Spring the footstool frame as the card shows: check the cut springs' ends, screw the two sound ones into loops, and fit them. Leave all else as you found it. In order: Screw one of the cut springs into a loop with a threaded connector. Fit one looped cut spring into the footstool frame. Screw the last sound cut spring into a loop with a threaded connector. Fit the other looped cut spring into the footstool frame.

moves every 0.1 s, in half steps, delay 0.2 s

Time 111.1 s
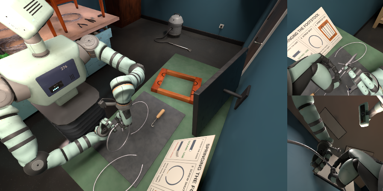C549 R469631323573455449465411528000t516532591i516543592m505537559e390650292 L473633329449584520438448559000t515469591i516458592m505462552e490617401

R487502513486502488500 L487502511513502524500
R489500512490500491500 L489502510512502517500
hold
hold
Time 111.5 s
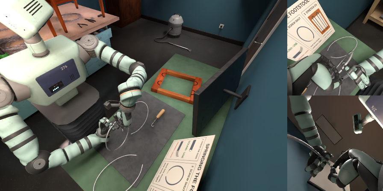C549 R466631325568444452458417537000t516532591i516543592m505537559e390651293 L470634332435570529450432554000t515469591i516458592m505462552e491615402

L498496501
hold
L498498501500500502500
hold
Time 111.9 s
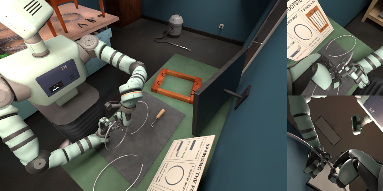C549 R465631326567443453457418538000t516531591i516543592m505537559e391651294 L469634332434569530452430553000t515469591i516458592m505462552e491614401

R500496500
hold
hold
hold
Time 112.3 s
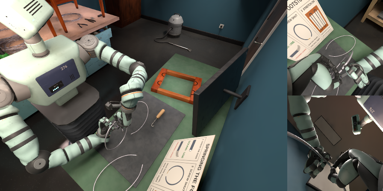C549 R466631325567443453457418538000t516531591i516543592m505537559e391651294 L470634332433568530452430553000t515469591i516458592m505462552e491614402

Rt500505498
hold
hold
R498496500
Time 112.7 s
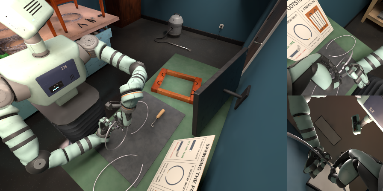C549 R466631325567443453457418538000t516531591i516543592m505537559e391651294 L469634332433568530452430553000t515469591i516458592m505462552e491614401

L499498504
R498496500
R499496498 L499498504
R497496497 L499498504
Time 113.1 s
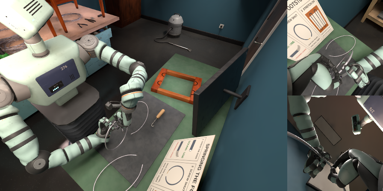C549 R466631325567443453457418538000t516532591i516543592m505537559e391651293 L470634332433568530452430553000t515469591i516458592m505462552e491614402

L499498504
R496496499 L499498506
R495496497t499505497 L501496506500500498500e498506500
R496490491503500503500 L507492504497502487500
